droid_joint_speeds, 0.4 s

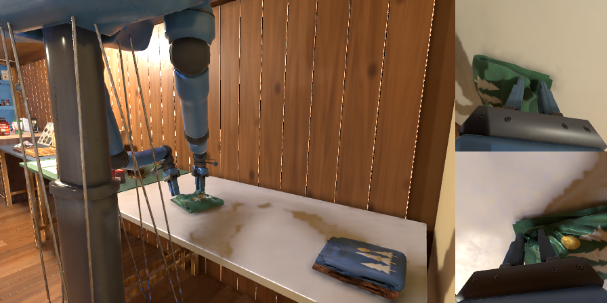R joints -29 41 36 1 -75 -122, 579 62 43, 1 2 -100, -49 -87 -3, 30. L joints 1 9 82 23 -101 -27, 457 137 44, -17 -39 -91, 45 79 -42, 30. Torso joints 762. Base. Camera -557 -627 482, 89 41 -17, 42 -91 0

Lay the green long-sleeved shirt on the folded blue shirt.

[-0.01, 0.03, -0.06, 0.12, 0.23, -0.03, 0.69, 0.08, 0.06, -0.05, -0.10, 0.00, -0.09, 0.68, 0.000, 0.000, 0.000, 0.000]
